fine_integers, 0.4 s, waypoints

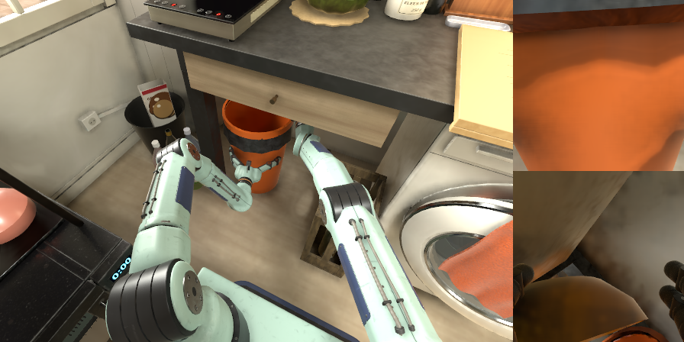R 915 292 611, 86 45 24, 47 -51 -72, 145, tips 0 -84 177, 15 83 178, -15 83 178. L 780 415 280, 96 25 -11, 25 -97 0, 152, tips 0 111 164, 15 -111 164, -15 -108 167. Camera 38 34 1187, 56 28 -78, 45 -89 0
91465,29175,61079,-14789,2655,-15110,14515,0,-8443,17665,1517,8315,17828,-1517,8329,17798,78019,41507,28014,-22025,-2748,-19795,15230,0,11080,16407,1517,-11093,16375,-1517,-10843,16652

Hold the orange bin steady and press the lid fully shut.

88974,28899,58496,-15575,1887,-15114,14491,0,-8478,17670,1517,8336,17798,-1517,8362,17762,78076,41530,27996,-22017,-2725,-19809,15230,0,10474,16804,1517,-10493,16774,-1517,-10543,16852
